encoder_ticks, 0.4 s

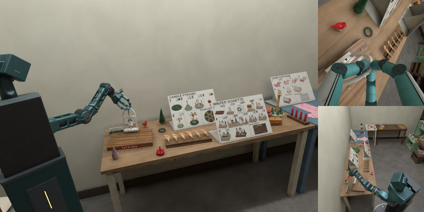R joints 69 72 54 3 -86 106, 255 -675 261, -40 -56 -73, -92 24 33, 4, tips 0 -12 151, 7 4 151, -9 5 151. Torso joints 506. Base. Camera -1018 -47 783, 76 -55 -36, -61 -78 -10
2834,2865,2664,2085,1068,3252,4,0,-12,151,7,4,151,-9,5,151,506,0,0,2048

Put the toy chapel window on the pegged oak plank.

2835,2864,2654,2091,1078,3243,0,-1,1,145,5,2,149,3,-9,141,506,0,0,2048
